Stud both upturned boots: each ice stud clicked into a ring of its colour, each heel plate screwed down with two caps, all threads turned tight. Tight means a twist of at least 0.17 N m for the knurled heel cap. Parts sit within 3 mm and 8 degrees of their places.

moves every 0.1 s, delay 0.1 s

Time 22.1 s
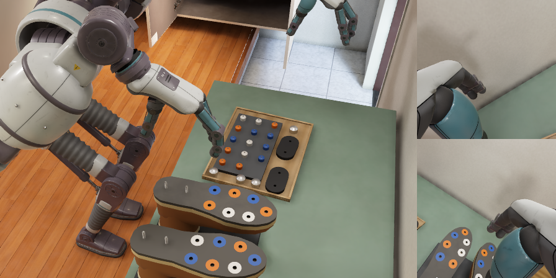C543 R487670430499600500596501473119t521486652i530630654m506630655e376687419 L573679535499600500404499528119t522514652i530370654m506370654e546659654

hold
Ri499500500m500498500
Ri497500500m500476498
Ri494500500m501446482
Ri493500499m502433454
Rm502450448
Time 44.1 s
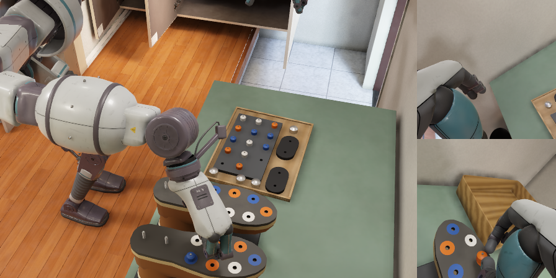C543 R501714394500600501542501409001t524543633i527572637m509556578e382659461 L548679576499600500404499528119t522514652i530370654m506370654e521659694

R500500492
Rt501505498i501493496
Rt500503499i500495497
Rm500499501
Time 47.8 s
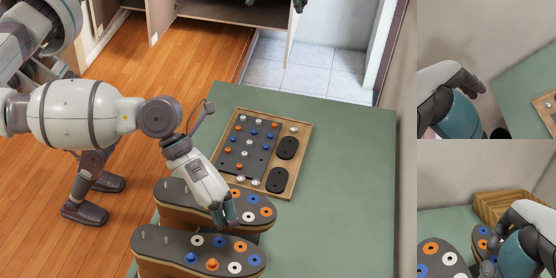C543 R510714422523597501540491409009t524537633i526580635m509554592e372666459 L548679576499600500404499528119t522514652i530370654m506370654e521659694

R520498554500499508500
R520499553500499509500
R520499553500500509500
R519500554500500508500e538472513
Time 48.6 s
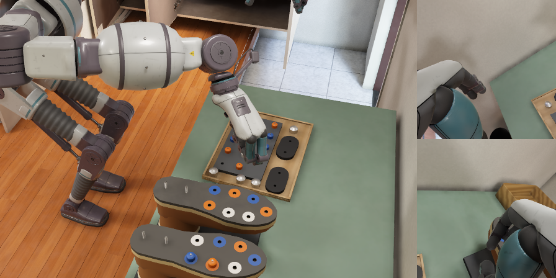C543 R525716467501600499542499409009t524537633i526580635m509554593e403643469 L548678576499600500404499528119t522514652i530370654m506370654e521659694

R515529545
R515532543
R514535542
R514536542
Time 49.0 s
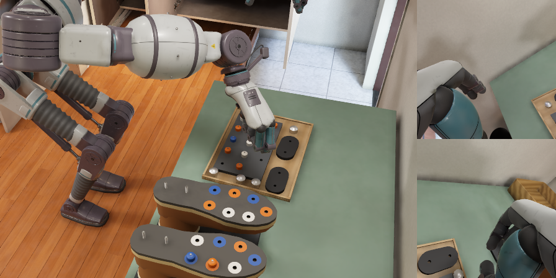C543 R532729486500600499541499409009t524537633i526580635m509554593e417642474 L548679576499600500404499528119t522514652i530370654m506370654e521659694

R514536541
R514535541
R513533539e535512514
R511529534e529525506
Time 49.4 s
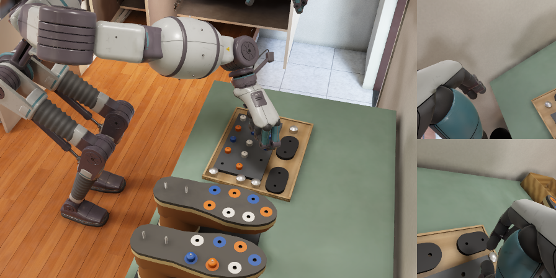C543 R538744503500600499541499409009t524537633i526580635m509554593e434644481 L548679576499600500404499528119t522514652i530370654m506370654e521659694

R508521524e520524502
R505513515e513513503
R502505507e506502503
hold
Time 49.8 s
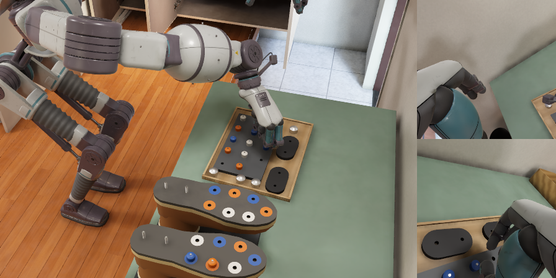C543 R542752513500600499542499409009t524537633i526580635m509554593e440650482 L548679576499600500404499528119t522514652i530370654m506370654e521659694

R500500500
hold
hold
hold
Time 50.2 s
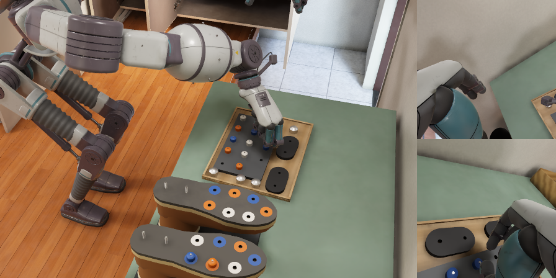C543 R542752513500600500542500409009t524537633i526580635m509554593e440650482 L548679576499600500404499528119t522514652i530370654m506370654e521659694

R499506500e501507498
R499512500e501514495
R500517500e502522493
R502516500t500501500i500498500
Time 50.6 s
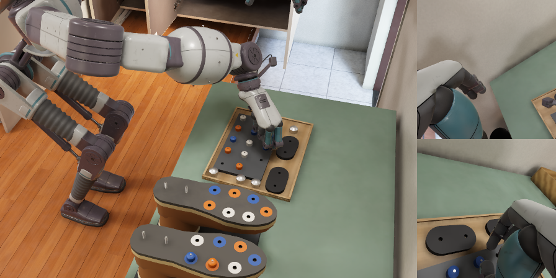C543 R541755513500600500542500409009t524537633i526580635m509554593e440655481 L548679576499600500404499528119t522514652i530370654m506370654e521659694

R500515500t500504500i501495500
R500510500
R500505500t500504500i501495500
Rt500498500i500495500
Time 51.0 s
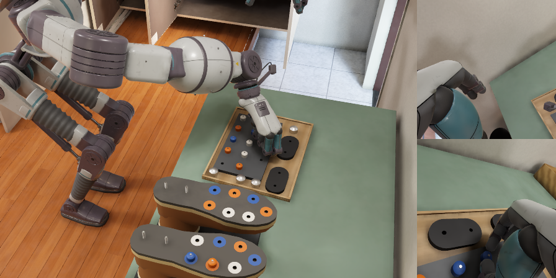C543 R541761513500600500542500409004t524540633i527575635m509554593e442658480 L548679576499600500404499528119t522514652i530370654m506370654e521659694

R500501500t500499499i500498499
Rt501503498i501496498m500500497
Rt501508497i501495497m500499496
Rt501508497i501494497
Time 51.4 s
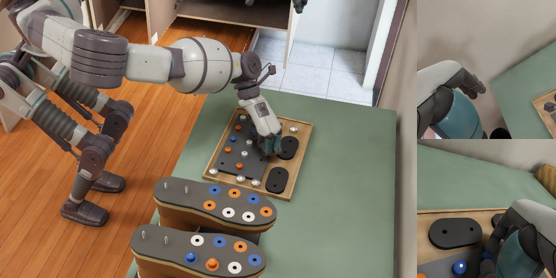C543 R541761513500600500542500409004t524539633i527573635m509554592e442658480 L548679576499600500404499528119t522514652i530370654m506370654e521659694

Rt501509497i501493497m500500496
Rm500500496
Rm500500496
Ri501492497m500500496
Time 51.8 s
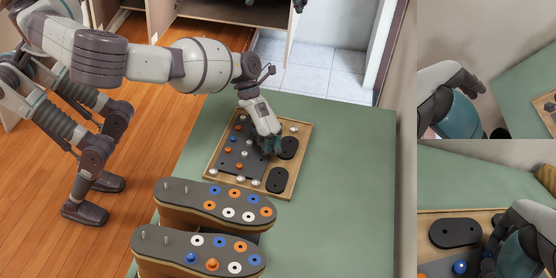C543 R541761513500600500542500409002t524541632i527573635m509553586e442658480 L548679576499600500404499528119t522514652i530370654m506370654e521659694

Rm500500496
hold
Rm500500497
R500500500
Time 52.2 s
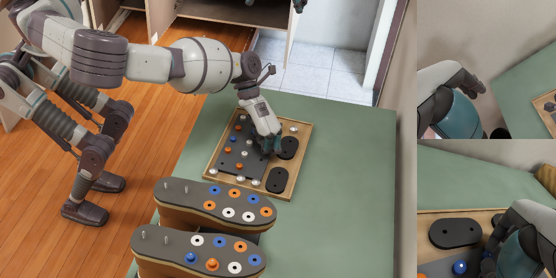C543 R541761513500600500542500409002t524541633i527573635m509553582e442658480 L548679576499600500404499528119t522514652i530370654m506370654e521659694

R500496500m500501498
R500490500
R500480498m500502498
R497472495
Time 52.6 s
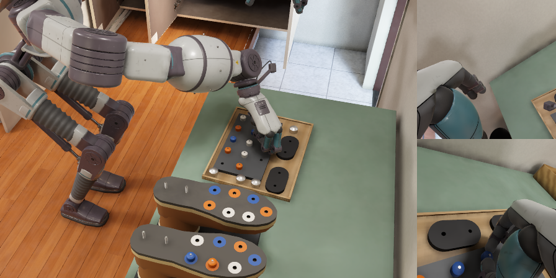C543 R541757513500600500542500409002t524541633i527573635m509555580e440656480 L548679576499600500404499528119t522514652i530370654m506370654e521659694

R491466484
R484464471e466491483
R481464464e460494480
R480465462e459494482
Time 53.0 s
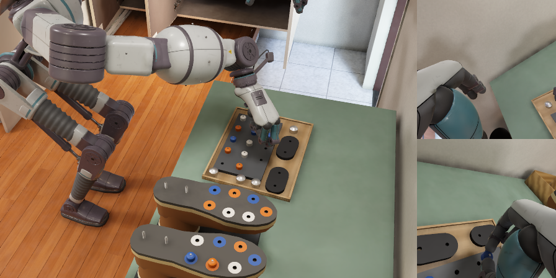C543 R536742503501600500542500409003t524541633i527573635m509556579e427652474 L548678576499600500404499528119t522514652i530370654m506370654e521659694

R480465463e460496484
R481465464500500501500
R481464464
R481465463
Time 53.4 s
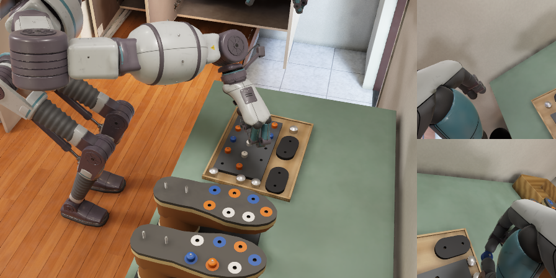C543 R527727487500600500542500409003t524541633i527573635m509556579e410650468 L548679576499600500404499528119t522514652i530370654m506370654e521659694

R479468461
R478472459
R477478457e464514488
R477484454
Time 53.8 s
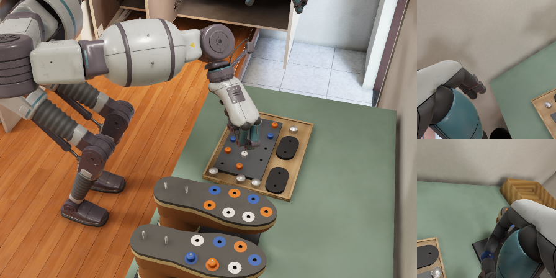C543 R518715470500600500542500409003t524541633i527573635m509556579e394653464 L548679576499600500404499528119t522514652i530370654m506370654e521659694

R475493452
R475499453
R477503456
R480503461
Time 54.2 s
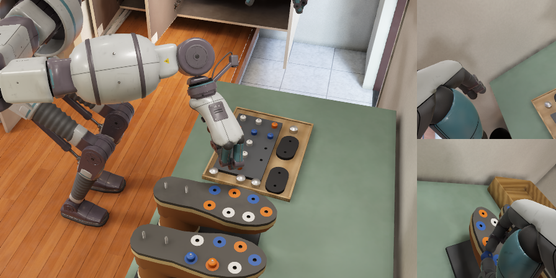C543 R507713451500600500542500409003t524541633i527573635m509556579e381661460 L548679576499600500404499528119t522514652i530370654m506370654e521659694

R485503472
R491502482
R496501492
hold
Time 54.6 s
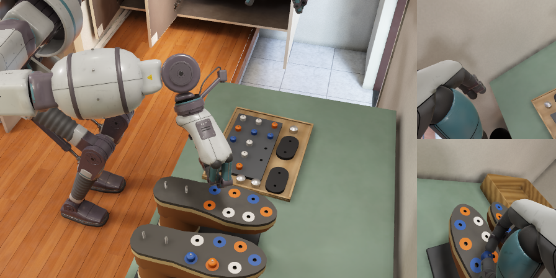C543 R503714442500600500542500409003t524541633i527573635m509556579e375665459 L548679576499600500404499528119t522514652i530370654m506370654e521659694

hold
hold
R500504500
R500509500
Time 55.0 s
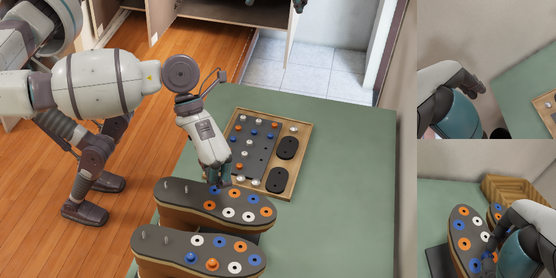C543 R503714442500600500542500409003t524541633i527573635m509556579e375665459 L548679576499600500404499528119t522514652i530370654m506370654e521659694

R500514500
R501517500
R501515501
R500511500t502507498i502492496
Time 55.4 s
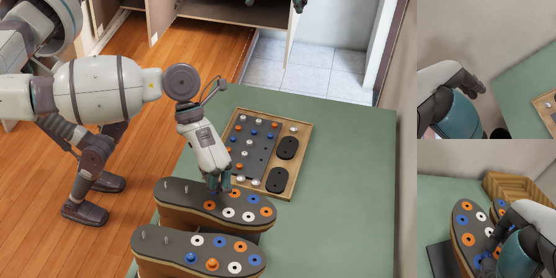C543 R503721442500600500542500409003t524541633i527573635m509556579e375667459 L548679576499600500404499528119t522514652i530370654m506370654e521659694

R500508500
R500507500
hold
R500502500
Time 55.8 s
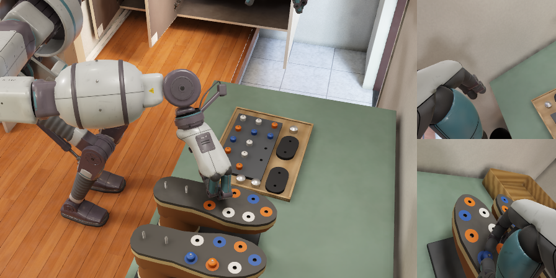C543 R503724442500600500542500409003t524541633i528573635m509556579e375667459 L548679576499600500404499528119t522514652i530370654m506370654e521659694

hold
hold
Rt500504499i500496498
R500499500t500499500i500499500
Ri500501500
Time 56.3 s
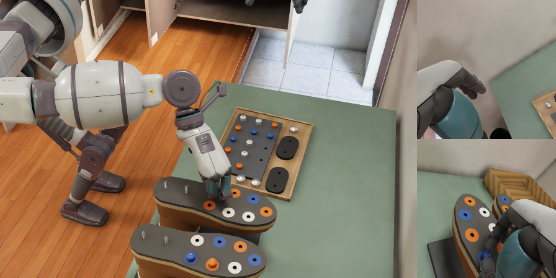C543 R503723442500600500542500409003t524541633i527573635m509556579e375667459 L548679576499600500404499528119t522514652i530370654m506370654e521659694

hold
Rt500499500i500501500
Ri500501500
R500500501t500495500i499506500m500500501
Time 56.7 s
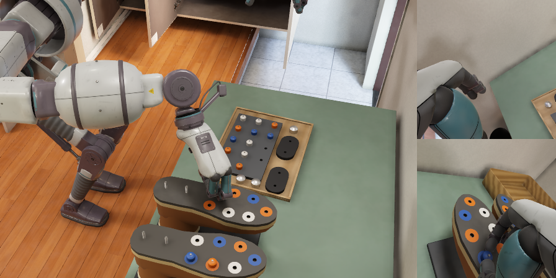C543 R503723442500600500542500409006t524539634i527574636m509556579e375667459 L548679576499600500404499528119t522514652i530370654m506370654e521659694

R500499501t500495499i499508499m500499506
R500494501t500497500i499505500m500498509
R500487502t500502500i499500500m500498509
R502479513m500500507e503495501
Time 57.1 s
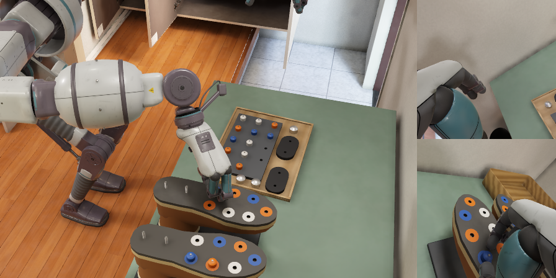C543 R503722442500600500542500409013t524535633i526581635m509554586e375667459 L548679576499600500404499528119t522514652i530370654m506370654e521659694

R504477526m500501505
R508484541m500501504
R510493551
R510502556
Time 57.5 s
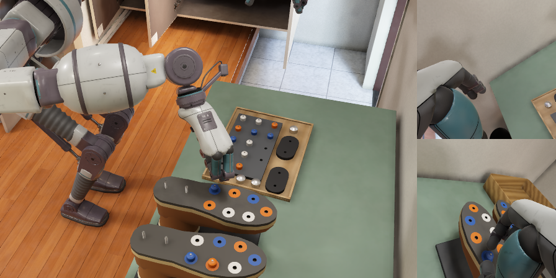C543 R505714455500600500542500409009t524537633i526579636m509554592e380661460 L548679576499600500404499528119t522514652i530370654m506370654e521659694

R510508556e524486505
R510516553
R510523551
R509529548
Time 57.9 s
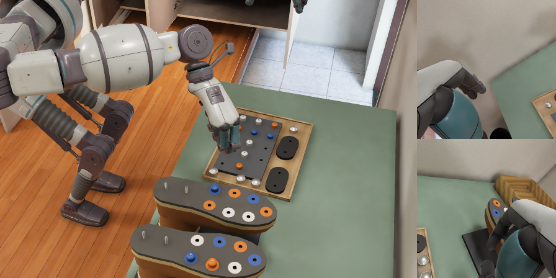C543 R510719478500600499541499409009t524538633i526579636m509554593e391655463 L548678576499600500404499528119t522514652i530370654m506370654e521659694

R508533546
R508535544
R508535544e537498510
R509535544e539500511
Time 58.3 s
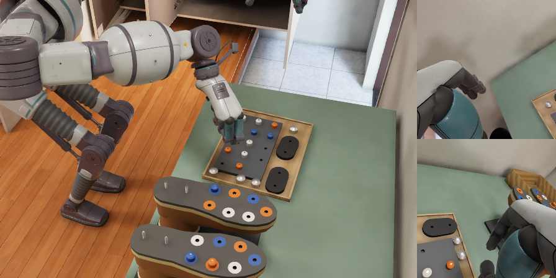C543 R513733497500600499541500409009t524538633i526579636m509554593e406652466 L548679576499600500404499528119t522514652i530370654m506370654e521659694

R508535544e541501513
R508533541
R507530537
R505521527
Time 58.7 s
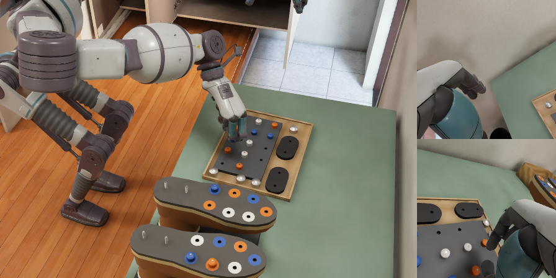C543 R517747515500600499542500409009t524538633i526579636m509554593e424652473 L548679576499600500404499528119t522514652i530370654m506370654e521659694

R503513517
R501506507
hold
hold
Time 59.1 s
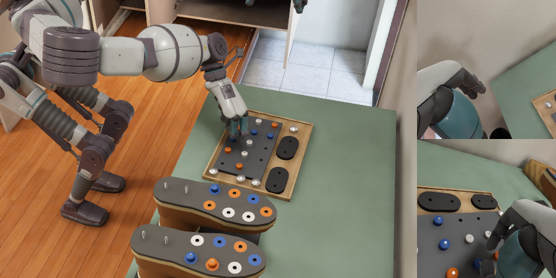C543 R518752522500600500542500409009t524538633i526579636m509554593e428653475 L548679576499600500404499528119t522514652i530370654m506370654e521659694

R500499500
hold
hold
R500506500
R500512500
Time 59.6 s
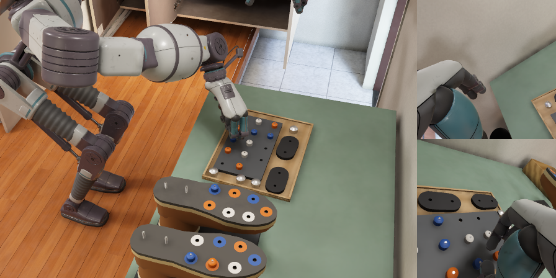C543 R518752522500600500542500409009t524538633i526579636m509554593e429653475 L548679576499600500404499528119t522514652i530370654m506370654e521659694

R500516500
R500517500i500498500
R500515500t500504500i500495500
R500511500
